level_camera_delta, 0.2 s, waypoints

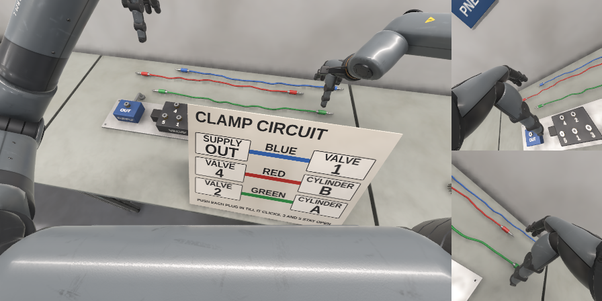R 320 446 468, 3 100 2, 12 -2 99, 96, tips 17 -13 122, 29 106 123, 6 107 125, -13 40 67. L -181 234 464, 0 100 0, 0 0 -100, 96, tips 17 13 122, 29 -106 123, 6 -107 125, -13 -40 67. Base. Head 0 62. Camera 558, 0 88 47, 100 0 0

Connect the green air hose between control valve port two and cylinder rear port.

R515520495500496502500t500500500r500500500 L500499500t500500500r500500500 B500500500
